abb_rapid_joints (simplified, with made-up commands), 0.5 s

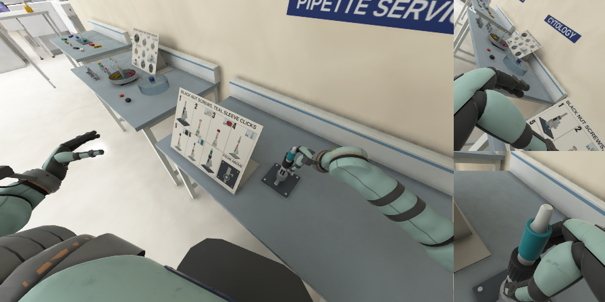R joints 45 44 -45 111 63 -71 86, 486 -60 157, -8 47 -88, 99 14 -2, 45, tips 13 10 104, 18 68 106, 3 68 105. L joints -59 32 51 142 93 -16 73, 248 464 329, 86 -50 -9, -49 -87 8, 81, tips 13 10 103, 18 -89 104, 3 -89 105. Torso joints 280. Base. Camera 110 28 623, 59 24 -77, 34 -94 -3
T_ROB_R: MoveAbsJ [45.0,43.6,-44.8,111.2,63.2,-71.0,85.9], v10, fine, tool0;
T_ROB_R: g_MoveTo 44.9;
T_ROB_R: Set_thumb [13.1,10.4,104.4];
T_ROB_R: Set_index [18.3,67.9,105.5];
T_ROB_R: Set_middle [3.3,68.0,105.2];
T_ROB_L: MoveAbsJ [-59.3,32.0,50.9,142.1,92.5,-16.4,73.3], v10, fine, tool0;
T_ROB_L: g_MoveTo 80.6;
T_ROB_L: Set_thumb [12.7,10.3,103.3];
T_ROB_L: Set_index [17.8,-89.0,104.3];
T_ROB_L: Set_middle [3.4,-89.5,105.3];
Set_torso [279.8];
Set_base [0.0,0.0,0.0];

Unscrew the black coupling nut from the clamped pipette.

T_ROB_R: MoveAbsJ [38.5,19.3,-41.6,114.5,42.5,-127.5,148.5], v200, fine, tool0;
T_ROB_R: g_MoveTo 36.1;
T_ROB_R: Set_thumb [13.1,15.3,104.4];
T_ROB_R: Set_index [17.3,62.9,105.5];
T_ROB_R: Set_middle [3.8,63.0,105.2];
T_ROB_L: MoveAbsJ [-59.3,31.9,50.9,142.1,92.4,-16.4,73.5], v10, fine, tool0;
Set_base [0.0,0.1,0.0];
